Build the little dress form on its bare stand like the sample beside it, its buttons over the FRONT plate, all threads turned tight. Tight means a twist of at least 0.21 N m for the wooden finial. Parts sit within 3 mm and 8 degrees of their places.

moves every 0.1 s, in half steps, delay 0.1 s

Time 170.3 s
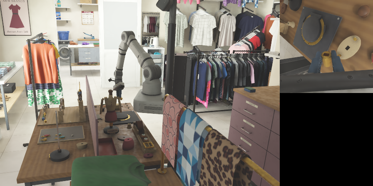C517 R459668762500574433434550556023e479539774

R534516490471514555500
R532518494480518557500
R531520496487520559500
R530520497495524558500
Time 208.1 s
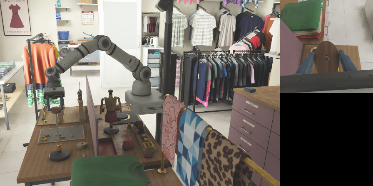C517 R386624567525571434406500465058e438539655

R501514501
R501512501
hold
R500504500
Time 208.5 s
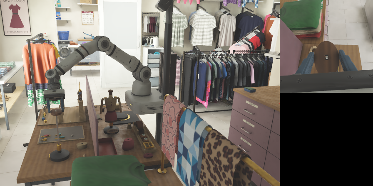C517 R386626568525571434406500465058e437540654

hold
hold
R500510500
R500524500
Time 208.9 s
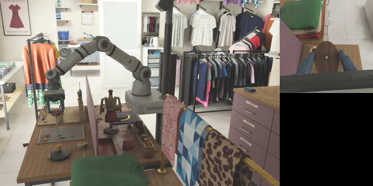C517 R386627568525571434406500465058e437541654

R500538500
R500546500
R500566500
R500584500
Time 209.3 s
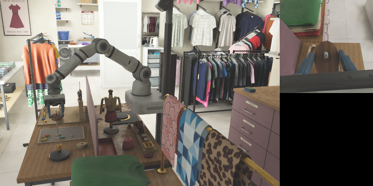C517 R386637567525571434406500465058e434546652

R500596500
R500596500
R500596500
R500594500
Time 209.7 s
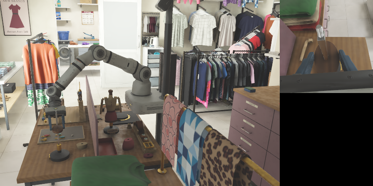C517 R385657567525571434407500465058e430557649

R500584500
R501568501
R501548501
R500534500
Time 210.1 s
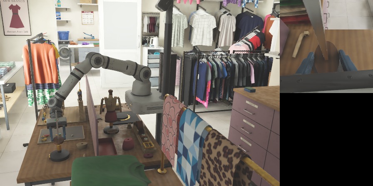C517 R386672567525571434406500465058e426567647

R500520500
R500514500
hold
hold
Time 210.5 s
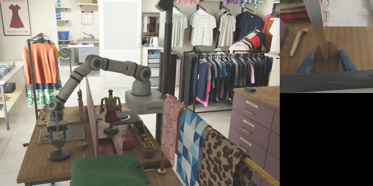C517 R385674567525571434406500465058e426570646

R500502500500500500515
hold
hold
hold
hold
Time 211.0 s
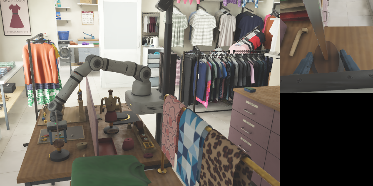C517 R385675567525571434406500465073e426570646

hold
hold
hold
R498480511
R494458521
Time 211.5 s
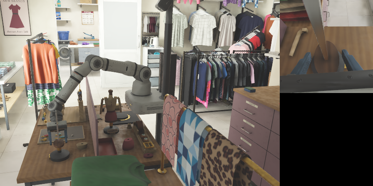C517 R385674568525571434406500465073e426569647

R487426529500498503500
R490404526497492506500
R496384504493484513500
R506376481492476520510
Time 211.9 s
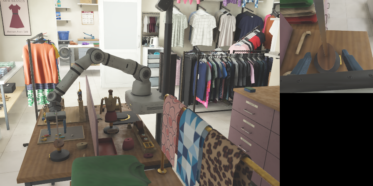C517 R383655572525570433409495460073e428556652

R517374461493470526500
R528378458493466526500
R554388465497458524500
R578402477501452520500
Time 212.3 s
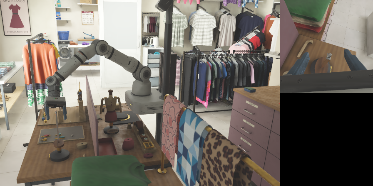C517 R389631565528572437423477440083e437543651

R604422493506446514500
R621442508512444508500
R630458518516442504500
R634468525519442503500
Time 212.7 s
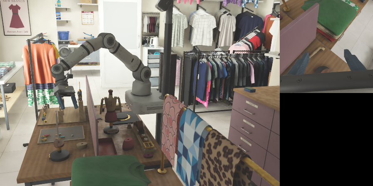C517 R413617566544579456454477414083e449533650

R636482532521440503500
R636494535520436505500
R630518538521430506500
R623540537520426508500
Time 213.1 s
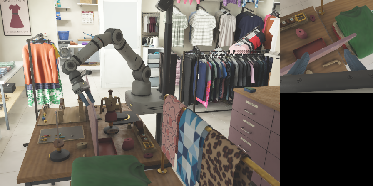C517 R440616573552585490498489401083e461527646

R613562536520426508500
R605578537519426509500
R592590536517428505500
R581598533516432501500
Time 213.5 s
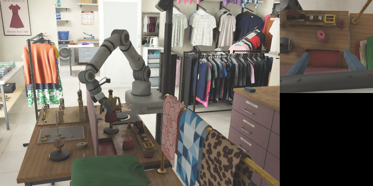C517 R462631581542587527549503413083e471530635

R568606532514438497500
R559612533514444494500
R552616532512454490500
R548618530511464485500
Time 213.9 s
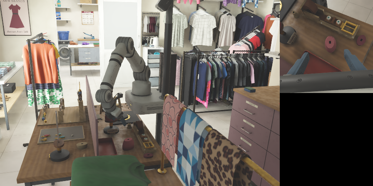C517 R474654587530581550579508440083e478543622

R540612531509478481500
R532602530510490480500
R522578523509500484500
R515554516508506488500
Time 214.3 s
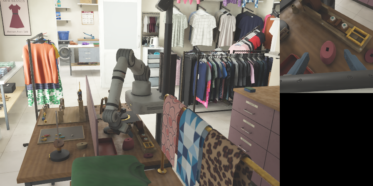C517 R481675593535573559586501448083e477559614

R507526510
hold
hold
hold
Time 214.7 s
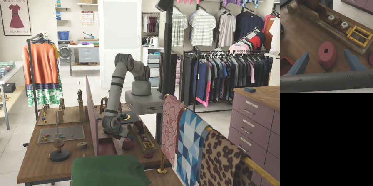C517 R482678594538571560584500446083e476562613

R502512504500498500500
R503528508500496500500
R508542512500494500500
R509548514500494500500
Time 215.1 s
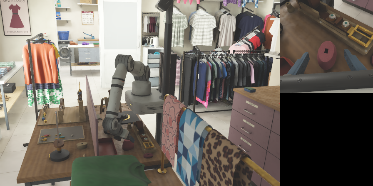C517 R483683596536571561586500448083e477565611

R509548517500496500500
R506544514
R506534511
R505524507
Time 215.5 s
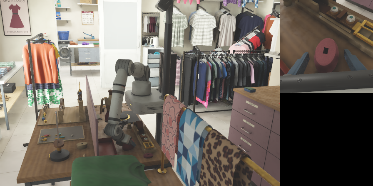C517 R485692599535571561587500450083e477571609

hold
hold
R500500500
R500500500500500500460
R500500500500500500460
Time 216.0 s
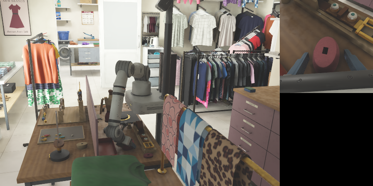C517 R485693599535571561587500450083e477572609

R500498500500500500460
R500500500500500500460
R500500500500500500460
R500500500500500500460
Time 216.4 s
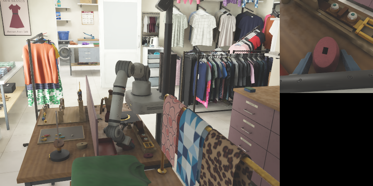C517 R485693599535571561587500450060e477572609

R500500500500500500490
R500500500500500500490
R500492500500500500490
R500480500
R500460500
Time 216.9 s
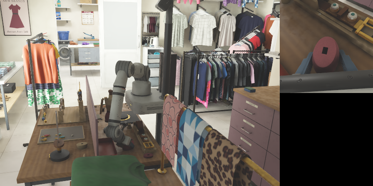C517 R485693599535571561587500450059e477571609

R500440500
R500442500
R500468500
hold
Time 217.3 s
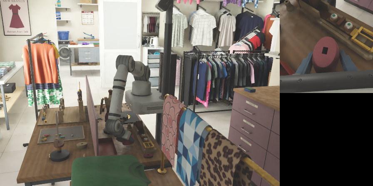C517 R485682599535571561587500450059e478563612

R500500500
hold
R500486500499500501500
R497464500497502503500
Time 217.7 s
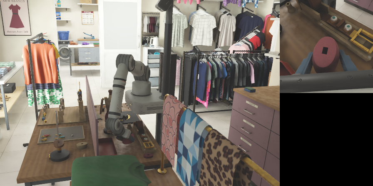C517 R485682599535571561587500450059e478562612

R490434496497506506500
R479404494498512509500
R466386493499522510500
R457380493499532510500
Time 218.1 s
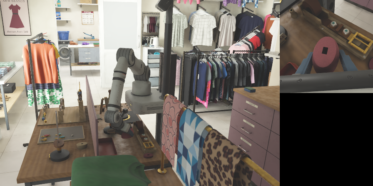C517 R482667598536574557583503445059e477547620

R450382492500542508500
R446382491500550506500
R440386488499558501500
R434388489497562500500
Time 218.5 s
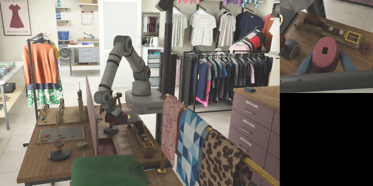C517 R471643596548576544561507421059e470532634

R427394488499564499500
R420398486497566497500
R407414486496570496500
R392432485496574496500
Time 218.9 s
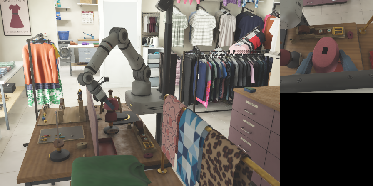C517 R456621593563576516519504402059e463524649

R380458485496574496500
R372480483494572497500
R368496484494572497500
R364508486496570496500
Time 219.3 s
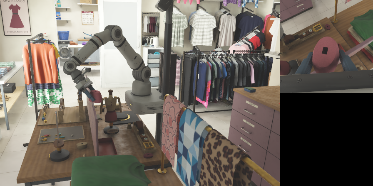C517 R431613590563574479467501405059e452524658

R365514487496566496500
R371518490496562499500
R392516493496552499500
R421512495496538499500
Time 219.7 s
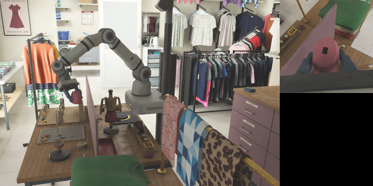C517 R404616588549572451429500430059e442530662

R453508495499524499500
R480504498
hold
hold
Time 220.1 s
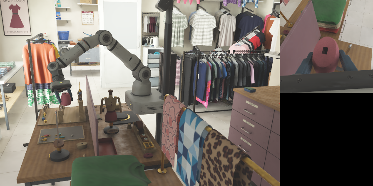C517 R395617587542571443419501441059e440531663

hold
hold
hold
R503498500
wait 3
R491500478
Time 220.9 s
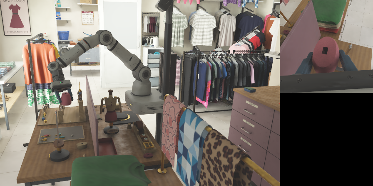C517 R395617587542571443419500441059e440531663

R477500454
R467502432
R461504427499500501500
R469506436
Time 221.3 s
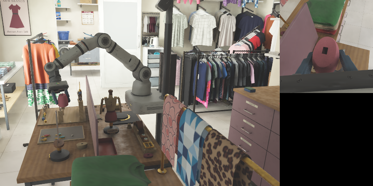C517 R390617577542571444420501441059e436540656

R478508453
R486510474
R494510489
R498514496
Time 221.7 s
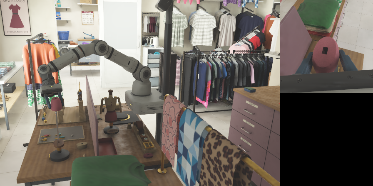C517 R386619568542571443420500441059e433547652

R500518500
R500520500
R499518501
R501514501
